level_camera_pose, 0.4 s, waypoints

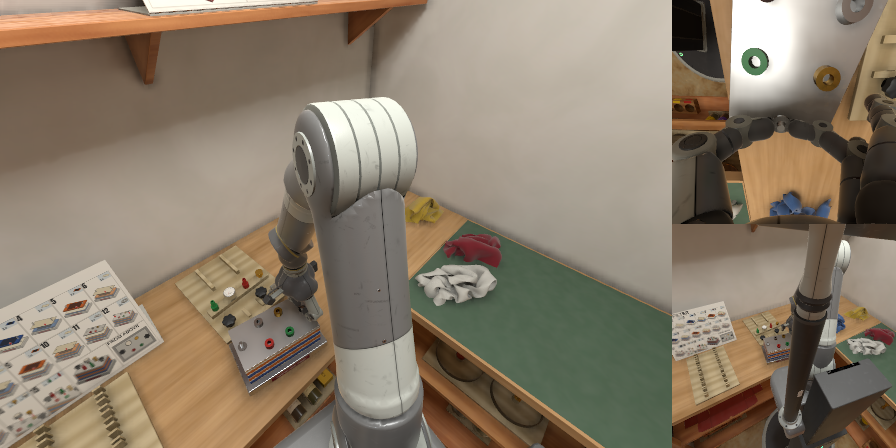R -100 728 461, 0 100 0, -70 0 72, 14, tips 0 -23 158, 30 101 174, 0 15 160, -30 99 174. Base. Head -35 41. Camera 1719, 0 66 75, 100 0 0
R475682365500600500430500572014t500500500i500500500m500500500r500500500 B500500500 E500500

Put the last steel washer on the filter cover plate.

R475684365500600500430500572000t500504498m500495497
